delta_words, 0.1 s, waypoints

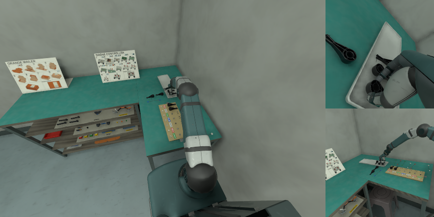R 78 715 825, 6 100 1, -15 0 99, 14, tips 15 26 124, 15 66 125, 6 44 66. Base. Head -14 49. Camera 746, 0 75 66, 100 0 0

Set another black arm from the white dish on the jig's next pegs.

R up 18 near 3 tipaway 0 close 14t500505499i500495499m500500500 B500500500 E498500
